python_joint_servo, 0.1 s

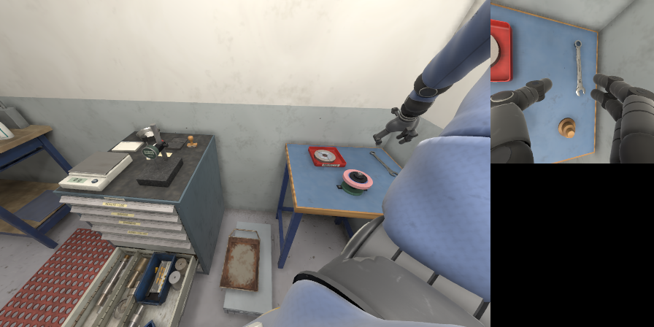R joints -10 142 -63 104 -7 7 -129, 356 -1052 198, 15 -48 -87, -60 -74 30, 70, tips 0 -47 175, 15 46 177, -15 46 177. Torso joints 651. Base. Head -32 38. Camera 126 -55 629, 67 -41 -63, -52 -85 0
arm.servo_j([-0.177, 2.479, -1.107, 1.808, -0.127, 0.125, -2.246])
arm.gripper.move(0.070)
arm.move_thumb(0.000, -0.047, 0.175)
arm.move_index(0.015, 0.046, 0.177)
arm.move_middle(-0.015, 0.046, 0.177)
torso.move(0.651)
base.move(0.000, 0.000, 0.000)
head.move(-0.550, 0.671)

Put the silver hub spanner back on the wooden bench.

arm.servo_j([-0.177, 2.480, -1.108, 1.808, -0.126, 0.127, -2.246])
arm.move_index(0.015, 0.046, 0.176)
arm.move_middle(-0.015, 0.046, 0.176)
head.move(-0.548, 0.671)
